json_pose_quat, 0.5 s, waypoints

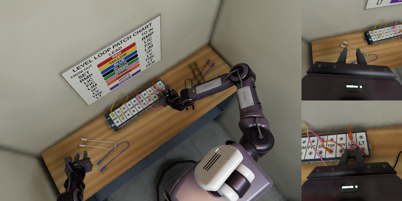R 590 -167 69, 73 1 -69, 1 -100 0, 21. L 498 385 236, 67 -24 -70, -34 -94 0, 29. Base. Camera 140 148 1319, 34 -17 -93, -57 -82 -5
{"right": {"position": [0.590, -0.167, 0.069], "rotation": [0.003, -0.919, -0.003, -0.395], "gripper": 0.021}, "left": {"position": [0.498, 0.385, 0.236], "rotation": [0.066, 0.909, -0.158, 0.380], "gripper": 0.029}, "base": [0.000, 0.000, 0.000]}

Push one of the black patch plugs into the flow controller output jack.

{"right": {"position": [0.530, -0.180, 0.133], "rotation": [0.079, -0.948, 0.059, -0.303], "gripper": 0.029}, "left": {"position": [0.497, 0.385, 0.236]}}
